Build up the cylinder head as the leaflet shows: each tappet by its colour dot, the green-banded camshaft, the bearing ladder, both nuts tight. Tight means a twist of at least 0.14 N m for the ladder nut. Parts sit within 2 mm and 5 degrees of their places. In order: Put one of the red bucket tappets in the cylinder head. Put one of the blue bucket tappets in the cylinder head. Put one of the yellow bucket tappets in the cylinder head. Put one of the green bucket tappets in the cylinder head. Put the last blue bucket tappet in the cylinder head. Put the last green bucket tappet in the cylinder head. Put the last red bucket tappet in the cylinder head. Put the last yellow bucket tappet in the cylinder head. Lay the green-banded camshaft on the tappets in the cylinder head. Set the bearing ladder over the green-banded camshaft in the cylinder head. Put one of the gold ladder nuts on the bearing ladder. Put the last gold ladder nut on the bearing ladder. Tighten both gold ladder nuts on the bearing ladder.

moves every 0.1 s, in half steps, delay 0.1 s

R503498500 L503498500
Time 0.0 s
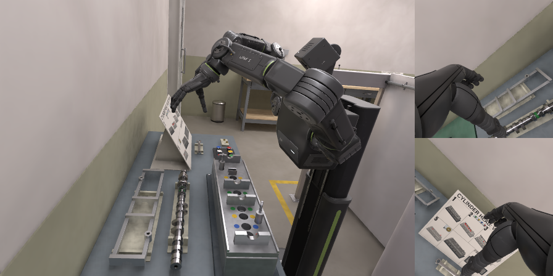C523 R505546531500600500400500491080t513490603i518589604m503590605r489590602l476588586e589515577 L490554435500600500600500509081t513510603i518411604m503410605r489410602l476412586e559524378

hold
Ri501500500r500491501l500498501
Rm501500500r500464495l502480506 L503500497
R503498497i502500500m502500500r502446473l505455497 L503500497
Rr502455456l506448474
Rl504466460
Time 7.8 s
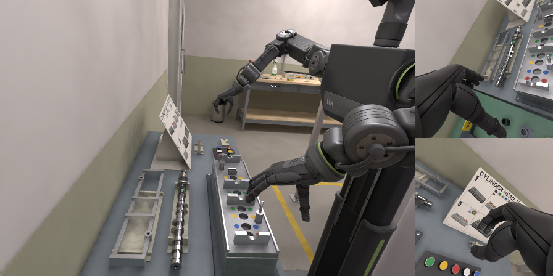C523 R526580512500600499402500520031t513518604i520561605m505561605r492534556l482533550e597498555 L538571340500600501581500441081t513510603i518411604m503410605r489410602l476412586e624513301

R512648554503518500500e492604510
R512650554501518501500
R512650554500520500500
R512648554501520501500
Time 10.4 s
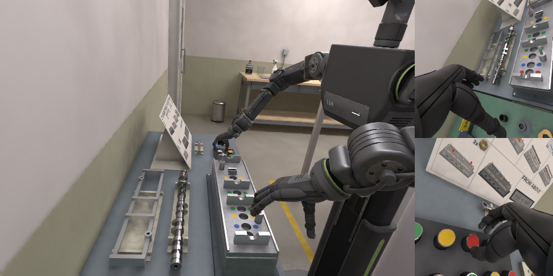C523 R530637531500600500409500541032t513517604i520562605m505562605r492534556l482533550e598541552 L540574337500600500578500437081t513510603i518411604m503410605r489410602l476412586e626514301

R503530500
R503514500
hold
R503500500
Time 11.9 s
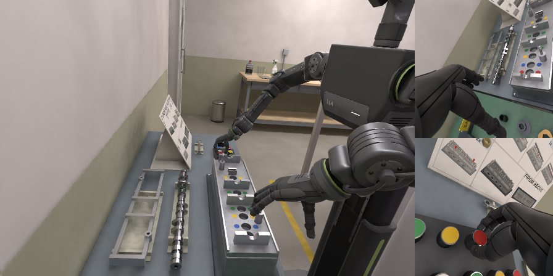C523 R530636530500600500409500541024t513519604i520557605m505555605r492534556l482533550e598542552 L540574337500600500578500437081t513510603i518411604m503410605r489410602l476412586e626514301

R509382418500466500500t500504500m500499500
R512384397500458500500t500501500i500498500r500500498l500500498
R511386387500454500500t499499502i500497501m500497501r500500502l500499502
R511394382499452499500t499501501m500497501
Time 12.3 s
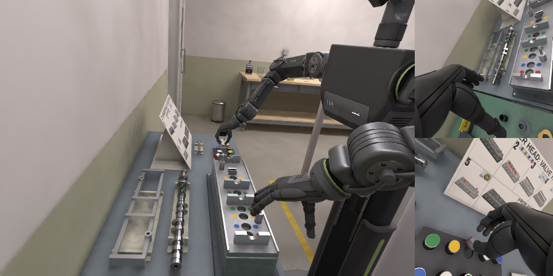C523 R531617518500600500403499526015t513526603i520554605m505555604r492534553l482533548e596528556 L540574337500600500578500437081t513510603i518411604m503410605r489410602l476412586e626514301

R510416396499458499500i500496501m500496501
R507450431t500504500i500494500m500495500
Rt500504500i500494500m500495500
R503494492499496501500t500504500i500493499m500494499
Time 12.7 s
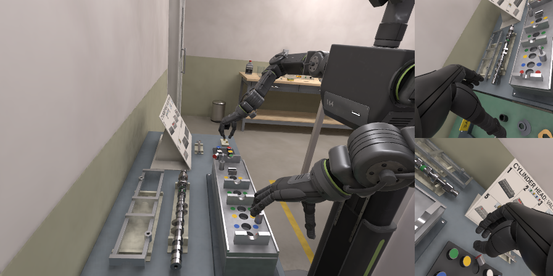C523 R532602501500600501400500503010t512527604i520550606m505551606r492534555l482532550e595525556 L540574337500600500578500437081t513510603i518411604m503410605r489410602l476412586e626514301

Rt500504500i500494500m500495500
Rt500504500m500495500
Rt500504500m500496500
R500502506504502499500t500497500i500507500m500505500
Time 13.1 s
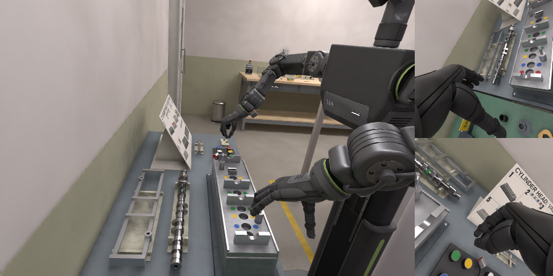C523 R532602500500600500400500501000t513532604i520543606m505544605r492534555l482532550e595525556 L540574337500600500578500437081t513510603i518411604m503410605r489410602l476412586e626514301

R492516521515510492500t500490500i501513500m500512500
R481532542529518487500t500485500i501516500m500518500
R470552565545528478500t500483500i500518500m500517500
R467558574551530473500i499512500
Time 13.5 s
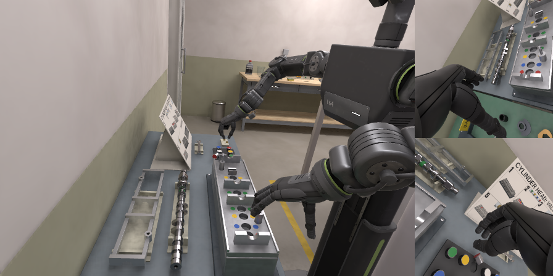C523 R531604503503600507400503506015t513525605i521553605m505553605r492534555l482532550e595529555 L540574337500600500578500437081t513510603i518411604m503410605r489410602l476412586e626514301

R472552561545526475500m500506500e465588459
R480540540536520480500e443534468
R484532530528516486500e422484474
R486528532526514487500e408450476
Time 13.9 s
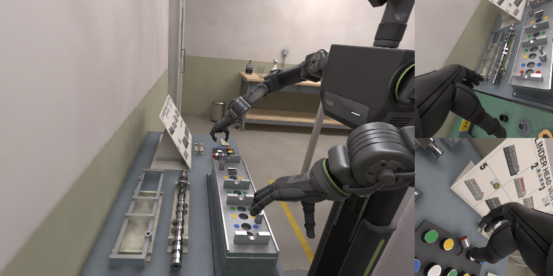C523 R526613515520593530404514523038t513514605i520564605m505565605r492534555l482532550e589544549 L540574337500600500578500437081t513510603i518411604m503410605r489410602l476412586e626514301

R486526538525516488500e405440470
R485534546530518486500e396444454
R480540556538522482500e386456431
R476546560542522481500e386472414
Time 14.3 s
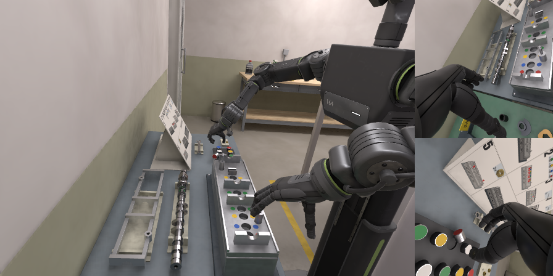C523 R524619520531586541408517534039t512513605i520565605m505565605r492534555l482532550e573535544 L540574337500600500578500437081t513510603i518411604m503410605r489410602l476412586e626514301

R478550550535520485500e416502420
R486558535524514491500e448530434
R499562517e472542452
R510560505e483538464
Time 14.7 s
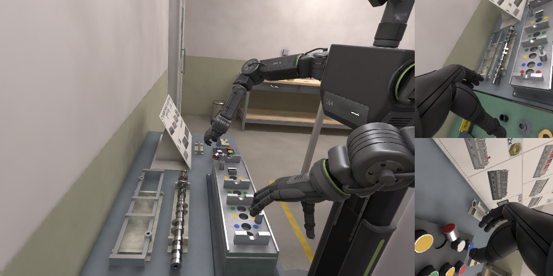C523 R521627529545573552414518549039t512513605i520565605m505565605r492534555l482532550e558534532 L540574337500600500578500437081t513510603i518411604m503410605r489410602l476412586e627514301

R510542499e493528477
hold
hold
R503502500500500500500
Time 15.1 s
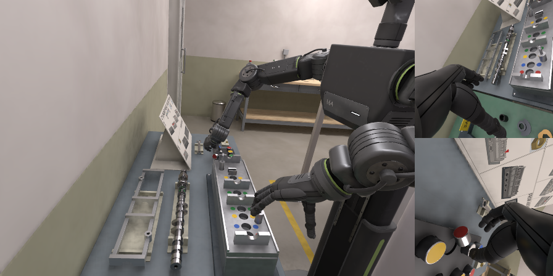C523 R521635530546571554415517550039t512513605i520565605m505565605r492534555l482532550e556539527 L540574337500600500578500437081t513510603i518411604m503410605r489410602l476412586e627514301

hold
hold
R506516497
R512534495500502500500
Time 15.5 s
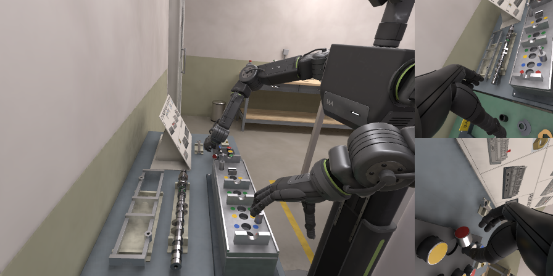C523 R522635530546571554415517550039t512513605i520565605m505565605r492534555l482532550e556539527 L540574337500600500578500437081t513510603i518411604m503410605r489410602l476412586e627514301

R512542495
R509540495
R506526497
hold
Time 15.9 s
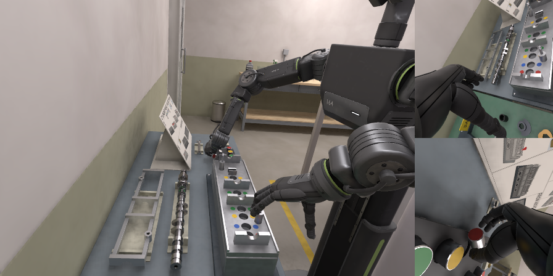C523 R523642529546571553416517551039t512513605i520565605m505565605r492534555l482532550e556544524 L540574337500600500578500437081t513510603i518411604m503410605r489410602l476412586e627514301

hold
hold
hold
Rt500506500i500495500m500495500
hold
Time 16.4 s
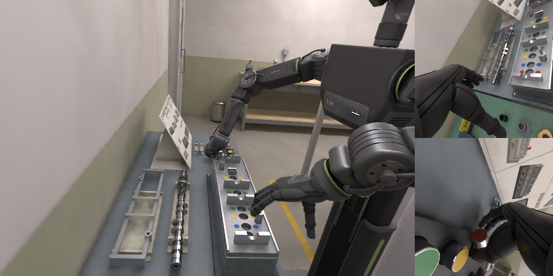C523 R523643529546571553415517551038t512513605i520565605m505565605r492534555l482532550e556545523 L540574337500600500578500437081t513510603i518411604m503410605r489410602l476412586e627514301

Ri500494500m500495500
Rt500505500i500494500m500495500
Rt500504500i500494500m500495500
Rt500504500i500494500m500495500
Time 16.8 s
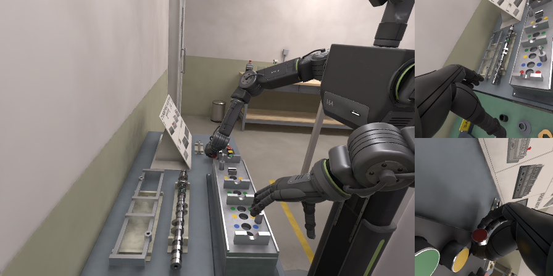C523 R523643529546571553415517551025t513520605i520557606m505558605r492534555l482532550e556545523 L540574337500600500578500437081t513510603i518411604m503410605r489410602l476412586e627514301

Rt500501500i500498500m500499500
Rt501507499i499497499m500498499r500500499l500501499
Rt501511497i499496498m500497498r500500497l501500498
hold
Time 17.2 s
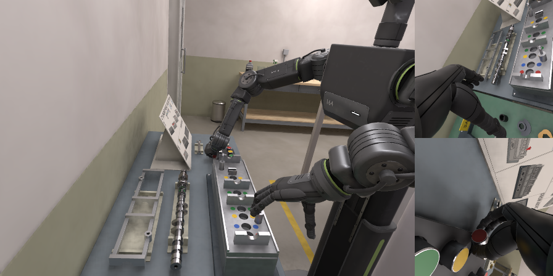C523 R523643529546571553415517551024t513520605i520556606m505557606r492534555l482533550e556545523 L540574337500600500578500437081t513510603i518411604m503410605r489410602l476412586e627514301

R501488501t501511497i499494498m500495498l501500498
R497472503r500500498l500500498
R494454503496498501500m500494499r500500498l500500498
R489442499486498505500r500500498l500500498
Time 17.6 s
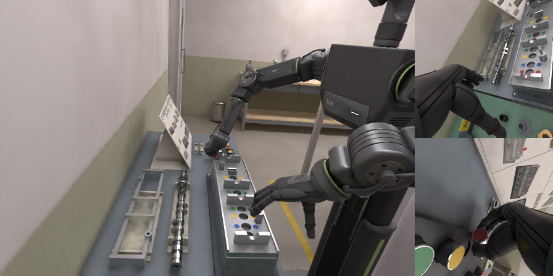C523 R523640529546571553415517550022t513521604i520556605m505557605r492534552l483533547e556544524 L540574337500600500578500437081t513510603i518411604m503410605r489410602l476412586e627514301

R486446494470496511500
R484462485451494520500t500510498r500500498l500500498e539448567
R482478481435492527500e555458572
R483488475426490529500e558464566
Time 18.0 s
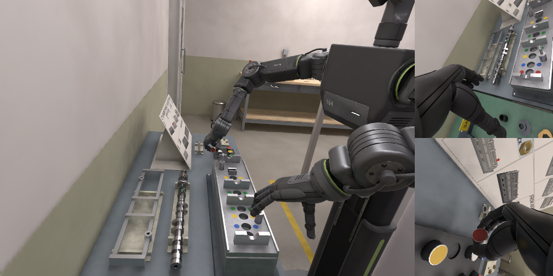C523 R520633527538583540412519544022t513521604i520556605m506557606r492533550l482533545e560536533 L540574337500600500578500437081t513510603i518411604m503410605r489410602l476412586e627514301

R481492474425490531500i500494499r500501498l500501499
R481496474424490532500
R481498474424490532500
R481500474422490533500
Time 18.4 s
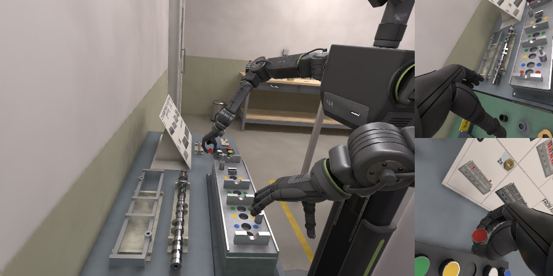C523 R516633521521598501407519530022t512521604i520555605m506557606r492534548l482534544e570531543 L540574337500600500578500437081t513510603i518411604m503410605r489410602l476412586e627514301

R481500474423490535500t502511498i499495499r499501499l500501499
R483502472422490533500
R487506477424488532500
R491512484425490531500
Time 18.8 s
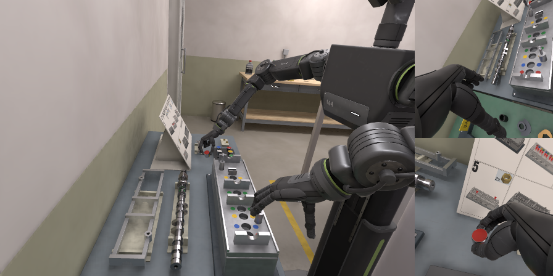C523 R511633515502591459402511518022t513521605i520556606m506557606r491535547l482535543e578534547 L540574337500600500578500437081t513510603i518411604m503410605r489410602l476412586e627514301

R493522490437492525500
R493530490454496521500
R495540488471498513500
R496548490487500506500
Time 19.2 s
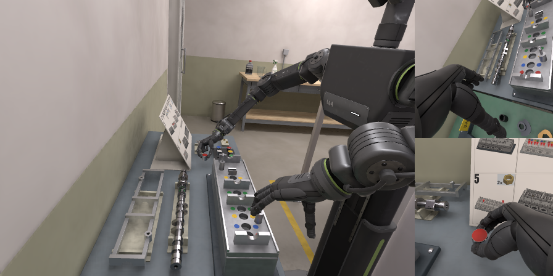C523 R509636511494572431401501510022t513521605i520556606m506557606r491535547l482535543e583548544 L540574337500600500578500437081t513510603i518411604m503410605r489410602l476412586e627514301

R499542493
hold
hold
hold
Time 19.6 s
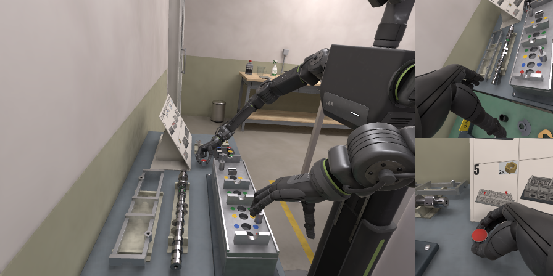C523 R508642510493569428401500510022t513521605i520556606m506557606r491535547l482535543e581556538 L540574337500600500578500437081t513510603i518411604m503410605r489410602l476412586e627514301

hold
hold
R501506501
R501512501
R503516500
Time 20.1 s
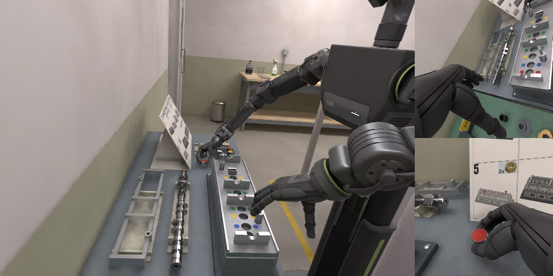C523 R508642510492569428401500510022t513521605i520556606m506557606r491535547l482535543e581556538 L540574337500600500578500437081t513510603i518411604m503410605r489410602l476412586e627514301

R503514500
R503510500
hold
hold
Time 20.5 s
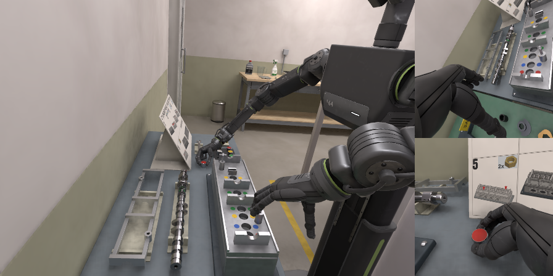C523 R508645510493569428401500510022t513521605i520556606m506557606r491535547l482535543e580558536 L540574337500600500578500437081t513510603i518411604m503410605r489410602l476412586e627514301

hold
Rt500508498i499496499m499496498r500501500
Rt500503500i500499500m500499500
Rt500499500i500501500m500501500r500499500
Rt500499500i500501500m500501500r500499500
Rt500498500i500502500m500502500
Rt500498500i500503500m500503500
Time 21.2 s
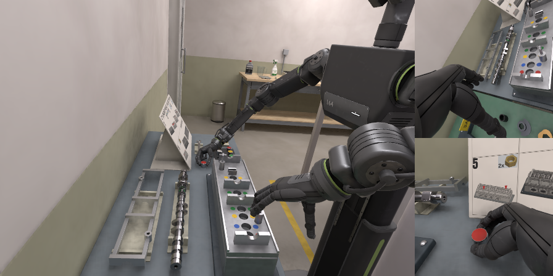C523 R508645510492569428401500510025t513519605i521557606m506558606r491535547l482535543e580559536 L540574337500600500578500437081t513510603i518411604m503410605r489410602l476412586e626514301

Rt500495500i500507500m500506500r500500501l500500501
Rt500494500i500508500m500507500r500500503l501498502
Rr500501504l500499504
Rr500499505l500499503
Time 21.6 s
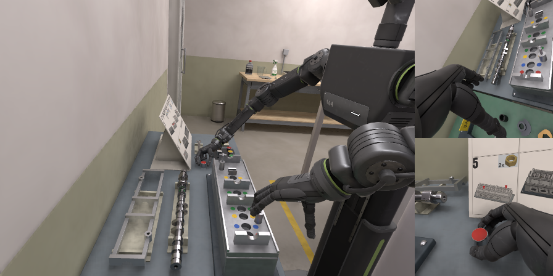C523 R508645510493569428401500510035t513515605i521563606m506563606r491534548l482534544e580559536 L540574337500600500578500437081t513510603i518411604m503410605r489410602l476412586e627514301

hold
Ri499500499r500500502l500500501
R501498499503500500500r500500502l501500501
R501498499513500499500t499500500l501500501
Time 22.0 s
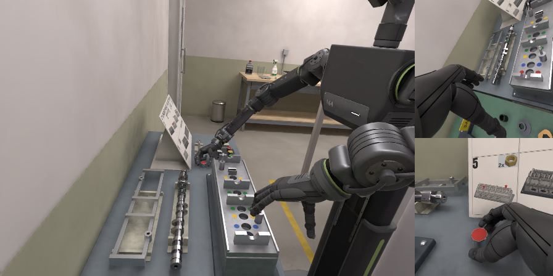C523 R508645510493570429401500510040t513513605i520566605m506566606r492534553l481533547e580559536 L540574337500600500578500437081t513510603i518411604m503410605r489410602l476412586e627514301

R502496496526500498500r500500502l500500501
R502492493545498496500l500500501
R502490493564498496500l500500501
R502488490575496494500r500500501l500500501
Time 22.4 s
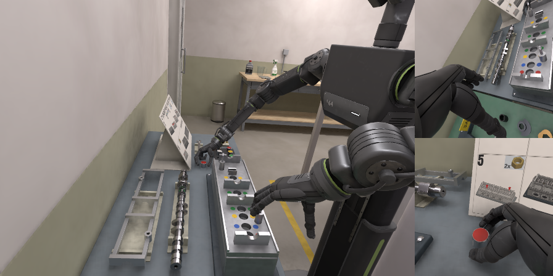C523 R508645510494581442401500510040t512513605i520566605m506566606r492534555l482533548e581556539 L540574337500600500578500437081t513510603i518411604m503410605r489410602l476412586e627514301

R503488489580496495500
R503488489574496495500
R503490492564498496500l501500501
R503492494545500496500
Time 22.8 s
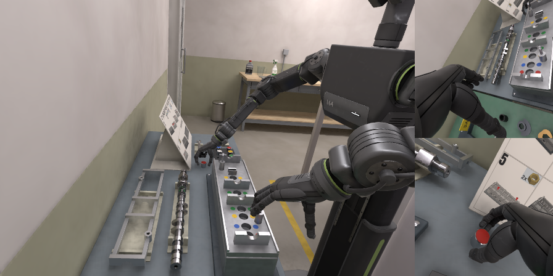C523 R508644509498598482400499508040t512513605i520566605m506566606r492534556l481533549e582551542 L540574337500600500578500437081t513510603i518411604m503410605r489410602l476412586e627514301

R503496497530500497500
hold
hold
hold
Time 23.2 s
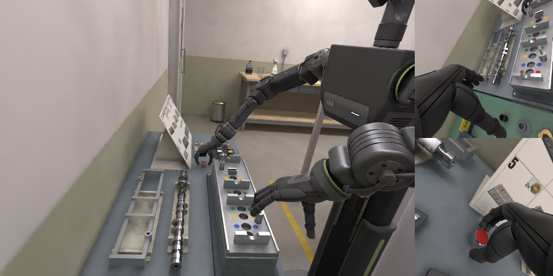C523 R508644509500600500400500508040t512513605i520566605m506566606r492534556l482533550e580552541 L540574337500600500578500437081t513510603i518411604m503410605r489410602l476412586e627514301

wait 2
Rt500504499i500498500m500496499
Rt500506499i500496500m500494499
hold
Rt500504500i500496500m500495500
Rt500503500i500496500m500496500
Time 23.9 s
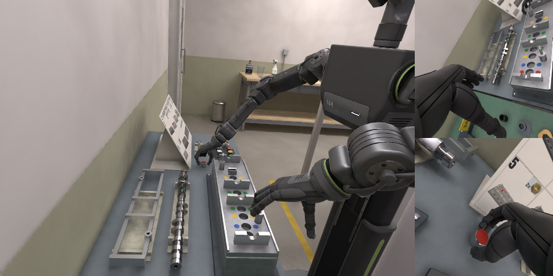C523 R508644509500600500400500508032t512517604i520563605m506561605r492534556l482533550e580552541 L540574337500600500578500437081t513510603i518411604m503410605r489410602l476412586e627514301

Rt500503500i500496500m500496500
Rt500503500i500496500m500495500
Rt500503500i500496500m499500500
Rt500498500i500496500m500501500
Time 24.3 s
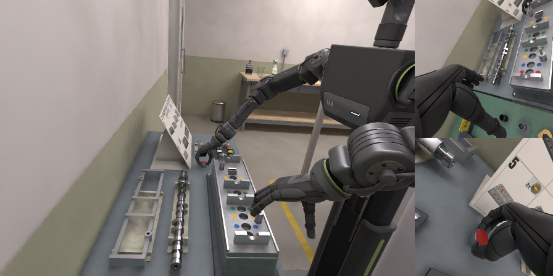C523 R508644509500600500400500508025t512520604i520558605m506557605r492534556l482533550e580552541 L540574337500600500578500437081t513510603i518411604m503410605r489410602l476412586e627514301

Ri500496500
Rt500504499i500500499m500497499r500500499
Rt501507499i500501500m500496499r500500497l500500498
R500496500
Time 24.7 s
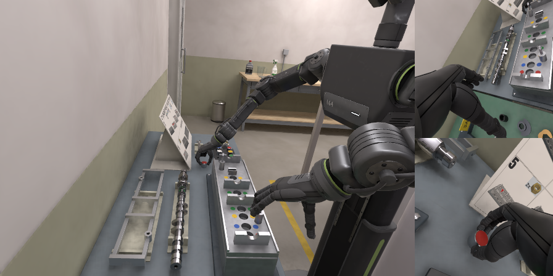C523 R508644509500600500400500508025t512518604i520555605m505558605r492534556l482533550e580552541 L540574337500600500578500437081t513510603i518411604m503410605r489410602l476412586e627514301

R500480500t501505500i500499500l500500498
R503458500t500504500r500500498l500500498
R509426498
R517400495500498500500r500501498
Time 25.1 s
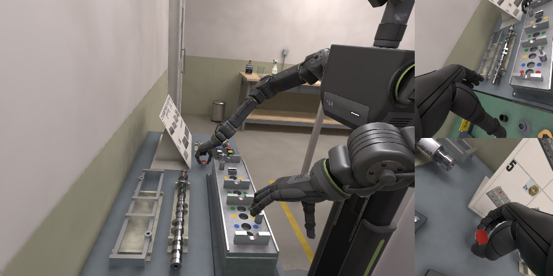C523 R508641509500600500400500508023t513521605i520557605m505557605r492534553l482533548e580550542 L540574337500600500578500437081t513510603i518411604m503410605r489410602l476412586e627514301

R540384485500494500500
R565378473500490500500t500506498i500497499m500496499
R582376466500488500500m500495499r500500499l500501499
R590378459499488499500
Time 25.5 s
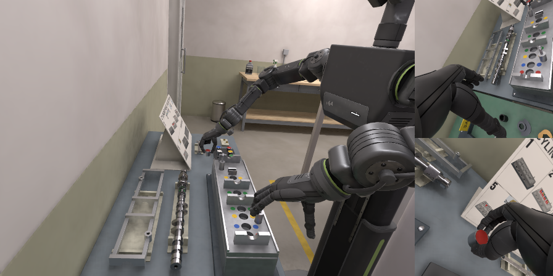C523 R513623507499600500400499505023t513521605i520557605m505557605r492535551l482533546e584539549 L540574337500600500578500437081t513510603i518411604m503410605r489410602l476412586e627514301

R586386443500488497500
R579400423500490497500t500507499i499498500
R560426394500492494500
R541452370499496490500
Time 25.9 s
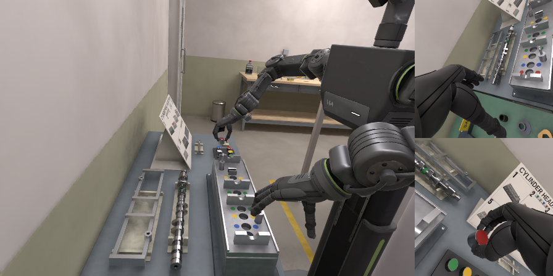C523 R528604498499600500400499499023t513521604i520556605m506556605r492535550l482534546e591527554 L540574337500600500578500437081t513510603i518411604m503410605r489410602l476412586e626514301

R524476354499498490500e416594438
R514490349499500490500e400598418
R509496362500498492500e381548411
R507496383499498493500e370484410
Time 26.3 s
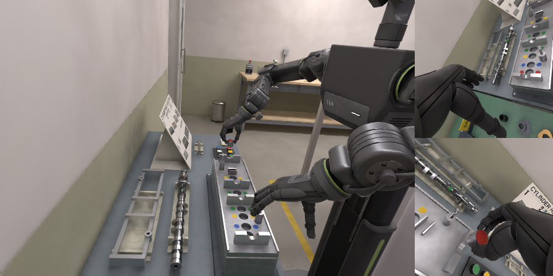C523 R533598475505600500400505497023t513521604i520556605m506556605r492535550l482534546e579540546 L540574337500600500578500437081t513510603i518411604m503410605r489410602l476412586e626514301

R506496403500498494500e368438409
R506496400500500494500e368420388
R505496381502500493500e372424357
R505496363502500490500e385428332
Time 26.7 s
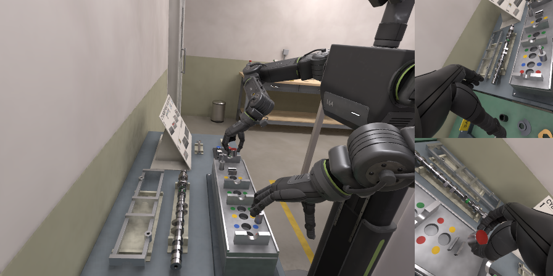C523 R533598455508600499400508496023t513521604i520556605m506556605r492535550l482534546e557535530 L540574337500600500578500437081t513510603i518411604m503410605r489410602l476412586e627514301

R505498352502500490500e405428316
R507496347500500492500e431426311
R508496346500500492500e457424304
R510496348500500492500e482430311 Le496496501
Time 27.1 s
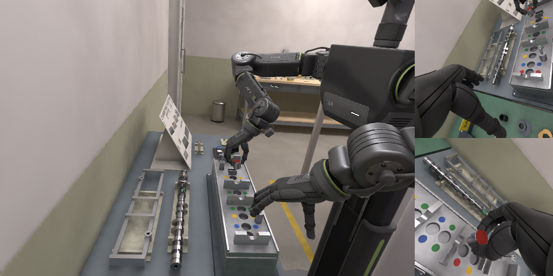C523 R534598430514599500401514497023t513521604i520556605m506556605r492535550l482534546e539523501 L540574337500600500578500437081t513510603i518411604m503410605r489410602l476412586e627514301

R508496349500500492500e501464329
R508496349499500493500e515494353
R507496347498498491500e524534369
R508500349498498491500e532570390
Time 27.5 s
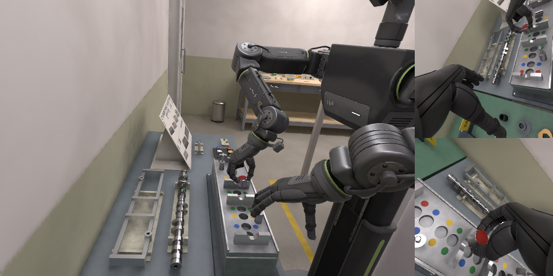C523 R534598404519598502402519498023t513521604i520556605m506556605r492535550l482534546e537515470 L540574337500600500578500437081t513510603i518411604m503410605r489410602l476412586e627514301

R509506356498498491500e541598403
R509528389497500494500e546608420
R510558431e546612447
R510576469e539600475
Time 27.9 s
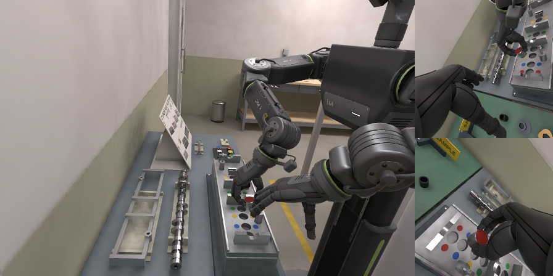C523 R535599379524597502403524497023t513521604i520556605m506556605r492535550l482534546e543528452 L540574337500600500578500437081t513510603i518411604m503410605r489410602l476412586e627514301

R507576493e534590490
R504558504
R503534506
R503514506
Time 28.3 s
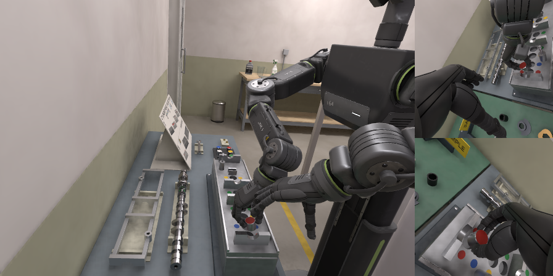C523 R536611374524597501403524497023t513521604i520556605m506556605r492535550l482534546e549542449 L540574337500600500578500437081t513510603i518411604m503410605r489410602l476412586e627514301

hold
hold
hold
hold
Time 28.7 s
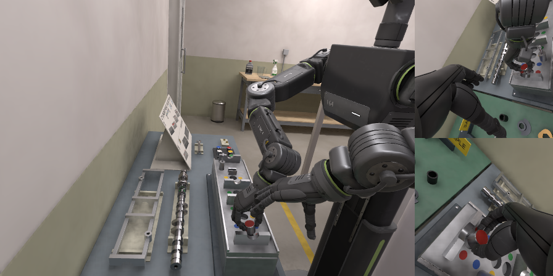C523 R536613375524597501403524497023t513521604i520556605m506556605r492535550l482534546e549544449 L540574337500600500578500437081t513510603i518411604m503410605r489410602l476412586e627514301

hold
R501498504
R503498506
hold
R501498504
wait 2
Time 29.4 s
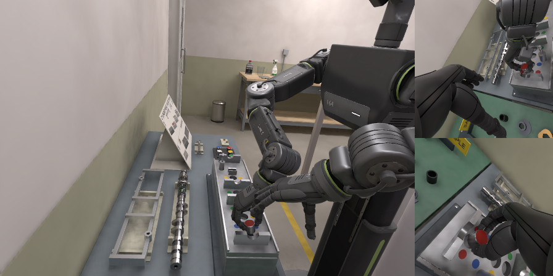C523 R536613375524597501403524497023t513521604i520556605m506556605r492535550l482534546e549544450 L540574337500600500578500437081t513510603i518411604m503410605r489410602l476412586e627514301

hold
R503508503
R504516504e510522499
R504520504e514528501
R503516506e513526502
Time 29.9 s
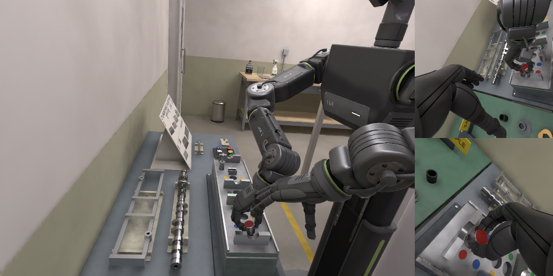C523 R536614375524597501403524497023t513521604i520556605m506556605r492535550l482534546e550545450 L540574337500600500578500437081t513510603i518411604m503410605r489410602l476412586e627514301

R501514504500502500500
R501514504
R499510501
R499508501499500501500
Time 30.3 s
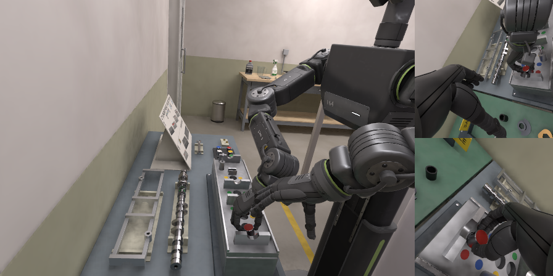C523 R536617375524597501403524497023t513521604i520556605m506556605r492535550l482534546e552549450 L540574337500600500578500437081t513510603i518411604m503410605r489410602l476412586e627514301

R503504503498500513500e507512499
R508504503497500527500
R514504503498500537500e508504490
R515506502500500538500e504486478
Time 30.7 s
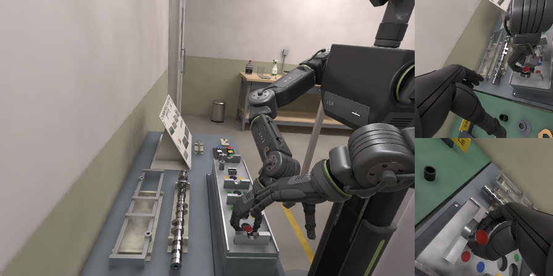C523 R536618375518598500402518497023t512521604i520556605m506556605r492535550l482534546e552550450 L540574337500600500578500437081t513510603i518411604m503410605r489410602l476412586e627514301

R511506503499500528500e501482480
Re502492487
R503502503
hold
